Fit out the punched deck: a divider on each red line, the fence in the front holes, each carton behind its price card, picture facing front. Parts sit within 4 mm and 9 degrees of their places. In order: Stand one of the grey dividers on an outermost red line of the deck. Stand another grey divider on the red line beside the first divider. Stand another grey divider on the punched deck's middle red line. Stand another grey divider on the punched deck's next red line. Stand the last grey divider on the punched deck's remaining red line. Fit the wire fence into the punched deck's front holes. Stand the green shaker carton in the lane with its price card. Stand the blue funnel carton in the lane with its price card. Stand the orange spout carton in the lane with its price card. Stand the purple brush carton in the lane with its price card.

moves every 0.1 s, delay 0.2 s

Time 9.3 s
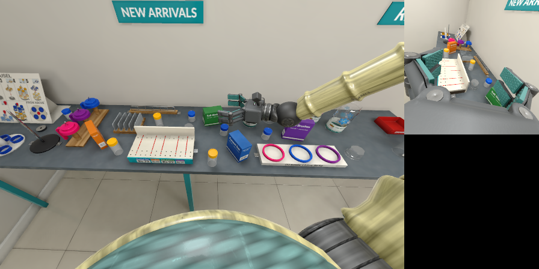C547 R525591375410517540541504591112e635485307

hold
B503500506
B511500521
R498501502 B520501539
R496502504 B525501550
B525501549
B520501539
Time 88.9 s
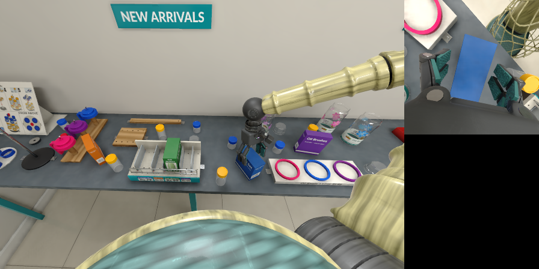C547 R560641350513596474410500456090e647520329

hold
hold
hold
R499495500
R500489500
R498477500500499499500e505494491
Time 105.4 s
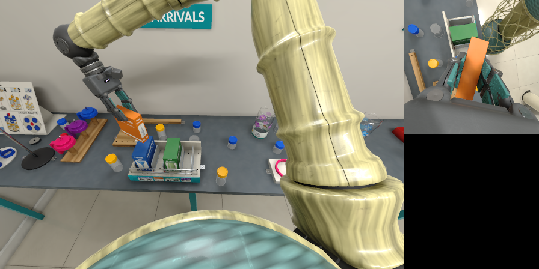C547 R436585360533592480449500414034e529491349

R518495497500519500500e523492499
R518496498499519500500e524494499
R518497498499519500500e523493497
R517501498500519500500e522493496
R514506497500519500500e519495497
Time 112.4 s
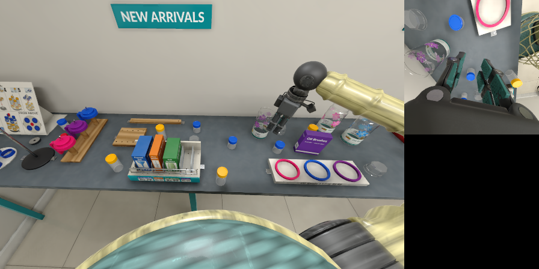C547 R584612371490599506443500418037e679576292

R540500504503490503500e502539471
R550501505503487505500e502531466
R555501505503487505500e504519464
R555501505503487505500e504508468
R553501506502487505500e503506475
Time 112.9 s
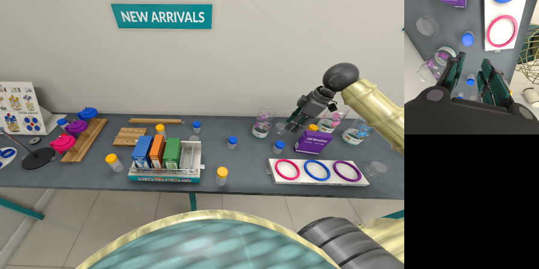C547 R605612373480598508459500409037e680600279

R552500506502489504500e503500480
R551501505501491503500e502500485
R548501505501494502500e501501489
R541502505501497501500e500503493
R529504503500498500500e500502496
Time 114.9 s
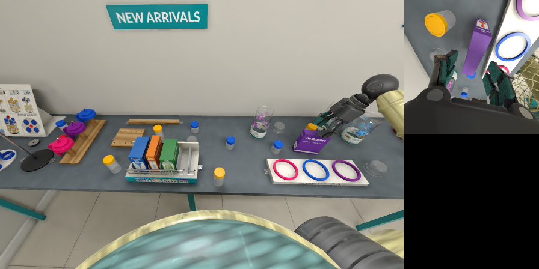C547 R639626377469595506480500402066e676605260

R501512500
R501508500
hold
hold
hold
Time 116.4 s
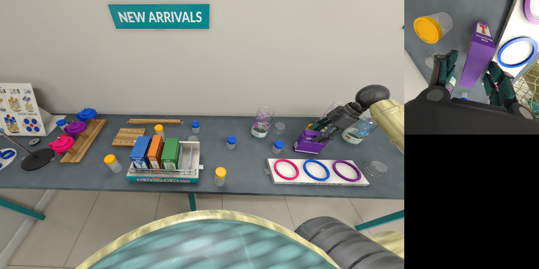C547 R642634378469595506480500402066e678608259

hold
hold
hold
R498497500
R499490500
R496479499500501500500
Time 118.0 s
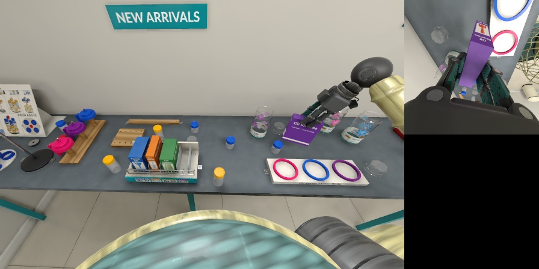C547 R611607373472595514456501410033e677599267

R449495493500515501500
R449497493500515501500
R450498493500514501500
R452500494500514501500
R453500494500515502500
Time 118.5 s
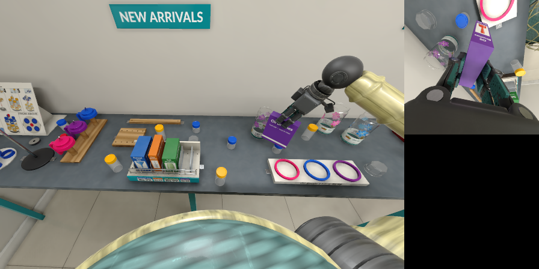C547 R586602369478595522433501426033e681586279

R450500493500515502500
R446499492500514501500
R444498492500514501500
R445499492500514500500
R447499492499514500500
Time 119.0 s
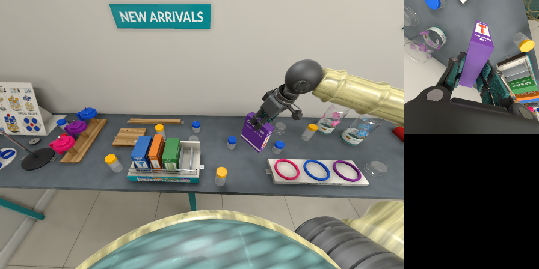C547 R558601365484595527415501447033e675561299

R450499493499514501500
R453500493500513501500e454456545
R453500493500513501500e449462545
R450499493500513501500e444461542
R449499492499513501500e438460538
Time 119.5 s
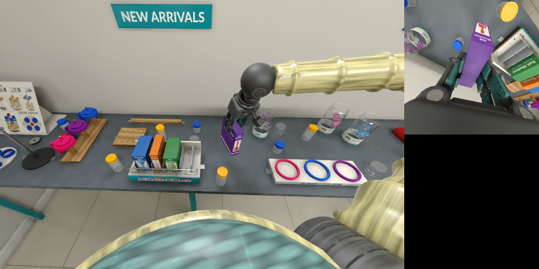C547 R532601361493595531404502472033e654530325

R449499491499513501500e435464535
R449499492500512501500e432468531
R448500493500510500500e432473528
R451501493500507500500e438480523
R457504493500504501500e448488518
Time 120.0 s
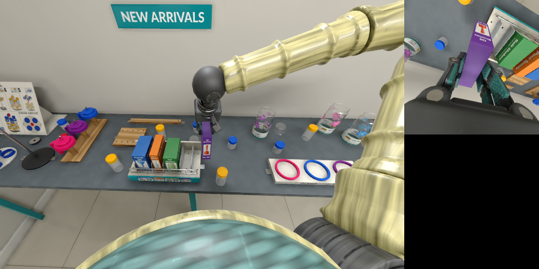C547 R505601357500595531400501496033e620509346

R472506495e465495511
R487508498e483501507
R496506500
hold
hold
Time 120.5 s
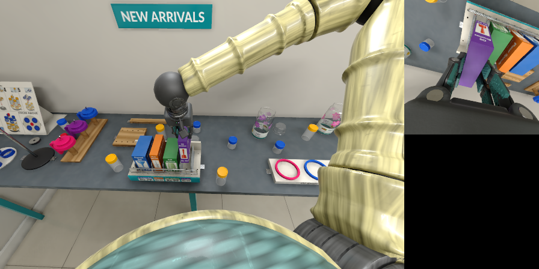C547 R487603354502595531400501504033e595503354

hold
hold
R500503501
R500509501500501499500
R500517501
R499523501500500499500e492511510
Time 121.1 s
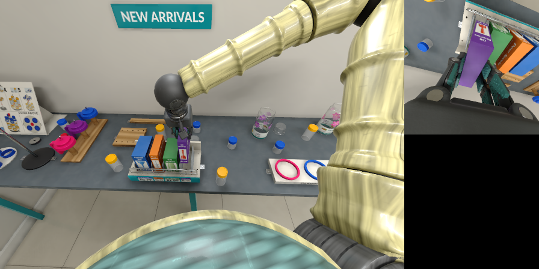C547 R486604354502595531400501503033e595504355

R500527501e492515511
R500528501e492514511
R500523499
R499515499
R500510499
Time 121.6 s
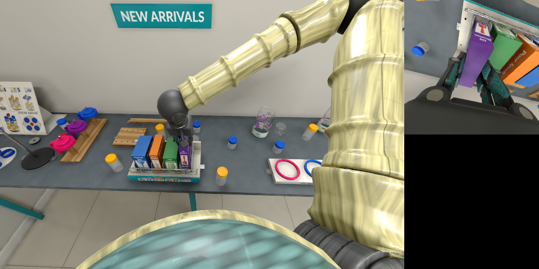C547 R486615355503595531400502504033e590509360

R500506500
hold
hold
R500501500500500500540
R500501500500500500540
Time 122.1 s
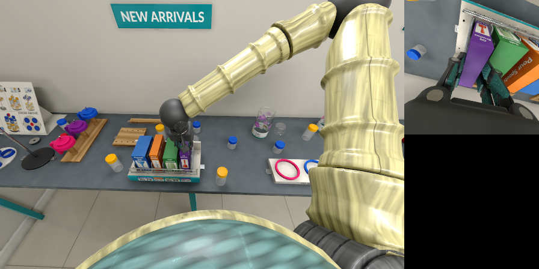C547 R486622355503595531400502504033e588512362

R500500500500500500540
R499499499500500500535
R499499499
hold
hold
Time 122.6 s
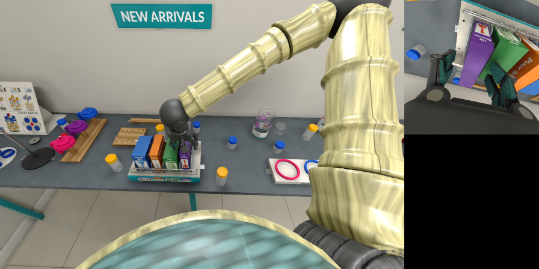C547 R486622355503595531400502504074e588512362

R500500500
R500499500
R500495500
R500488500
R500476499e509491492
R500466498e514487489
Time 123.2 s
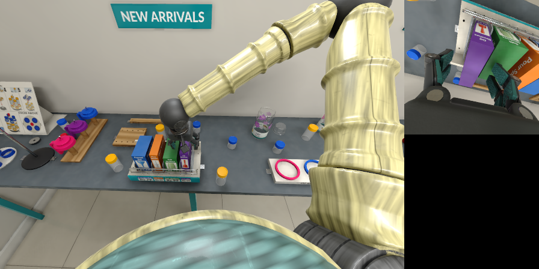C547 R486621355503595531400502504082e589511361

R502459496e515482484
R505457492e517480481
R510461483e520481480
R516468475e521484481
R519477472e520487482
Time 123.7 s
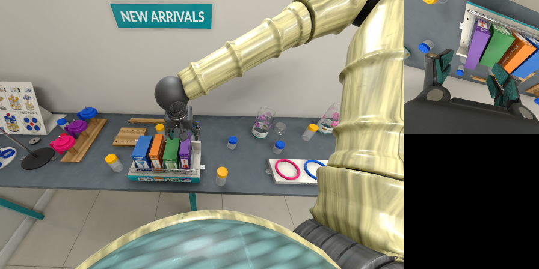C547 R487603353503595531400502504082e596503354

R519486473e518491485
R514493479e513495490
R508496487
R503499493
hold
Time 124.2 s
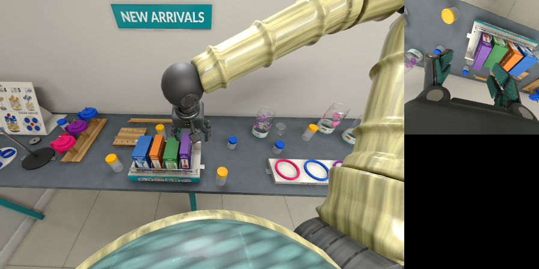C547 R496591340503595532400502504082e606497345

hold
hold
R500500500
R500500500
hold
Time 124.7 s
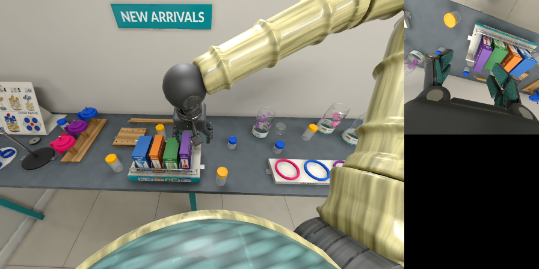C547 R497591338503595531400502504082e606496344

hold
hold
hold
hold
hold
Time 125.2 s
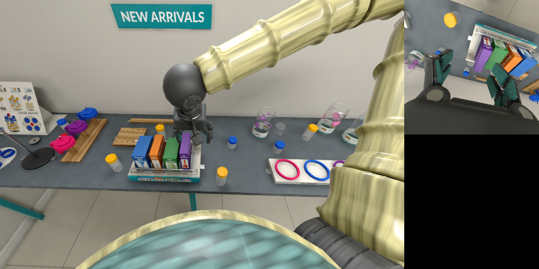C547 R497591338503595531400502504082e606496344

done
